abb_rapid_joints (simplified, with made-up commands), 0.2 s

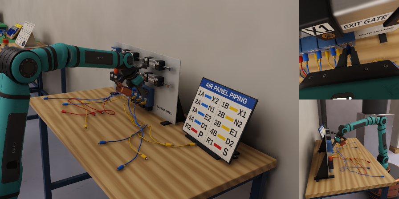R joints -30 8 93 -13 48 -156, 764 367 127, 54 12 -84, 22 -98 0, 12. Base. Camera 192 -1059 617, 38 87 -32, 92 -38 5
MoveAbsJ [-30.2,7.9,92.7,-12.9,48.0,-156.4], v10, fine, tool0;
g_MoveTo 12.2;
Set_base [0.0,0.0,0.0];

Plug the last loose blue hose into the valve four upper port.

MoveAbsJ [-30.0,8.6,92.1,-13.1,47.3,-156.4], v30, fine, tool0;
g_MoveTo 0.0;
Set_base [0.1,0.0,0.0];
